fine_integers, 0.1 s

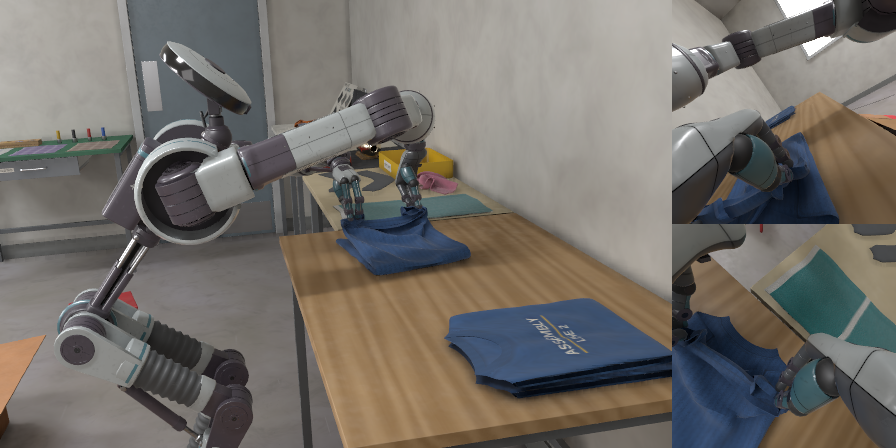R 749 153 94, 8 -61 -78, -11 78 -62, 0, tips 21 46 154, 29 67 155, 6 64 155. L 543 122 94, 5 -44 -89, -13 88 -45, 0, tips 22 -49 154, 30 -65 156, 6 -63 153. Base. Camera 153 -1670 608, 18 94 -28, 98 -20 -5
74916,15347,9371,-1993,29211,-10141,0,2120,4621,15431,2946,6692,15519,589,6377,15546,54341,12176,9395,-2192,30293,-7165,0,2173,-4861,15365,3027,-6507,15555,645,-6255,15285,0,0,0

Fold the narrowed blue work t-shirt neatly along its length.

74856,15757,8778,-1955,29124,-10202,0,2313,6494,14833,2907,5646,15137,646,5624,15173,54272,12582,8801,-2186,30265,-7278,0,2641,-8538,13611,2823,-3885,14333,704,-5408,14787,2,2,0
